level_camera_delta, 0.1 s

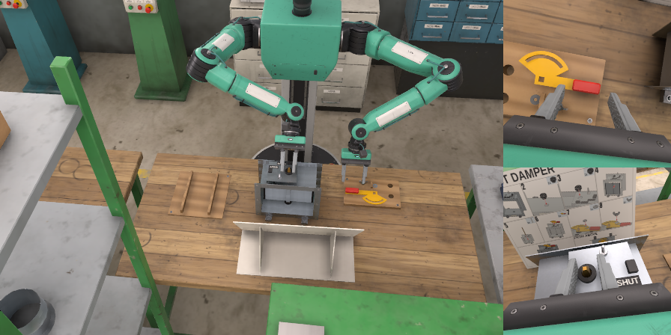R 83 1356 1201, -11 58 -81, -99 0 13, 30. L 348 1505 1271, -5 91 -42, -99 0 12, 68. Base. Camera 1579, -3 75 67, 100 4 0

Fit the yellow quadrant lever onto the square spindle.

R499493512 L500507496500500500500 B500500500
